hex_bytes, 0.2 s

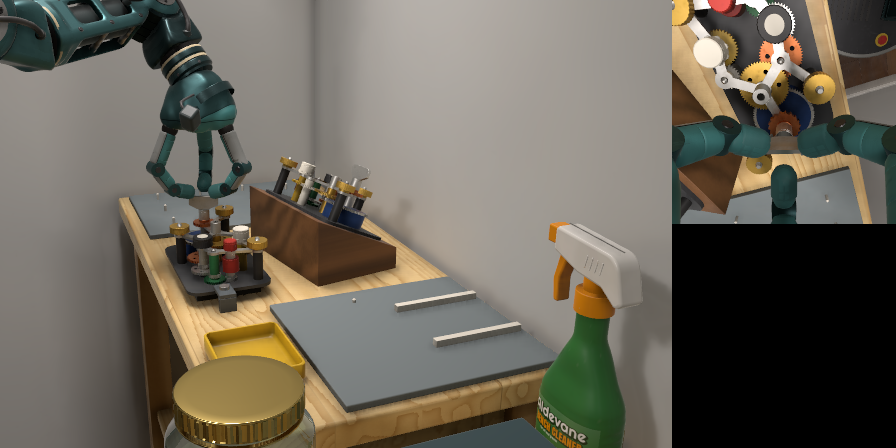R -171 281 933, -1 100 0, -90 0 44, 22, tips 0 -19 137, 17 10 137, -17 10 137. Base. Camera 379, 0 32 95, 100 -1 0

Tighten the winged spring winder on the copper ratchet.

8007FF861800800800D5B8008008008008008007F58107FA800800800
